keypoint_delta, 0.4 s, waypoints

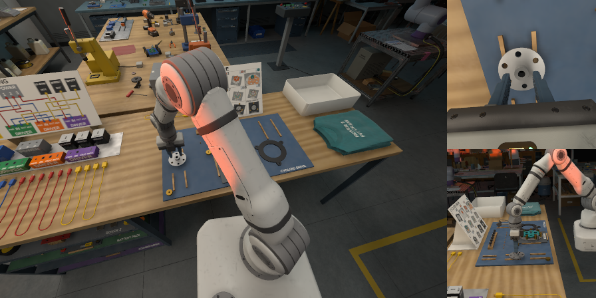R -233 645 475, 0 100 0, 98 0 21, 36. Base. Head -6 52. Camera 708, 0 79 62, 100 0 0

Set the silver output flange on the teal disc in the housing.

R500525500 B500500500
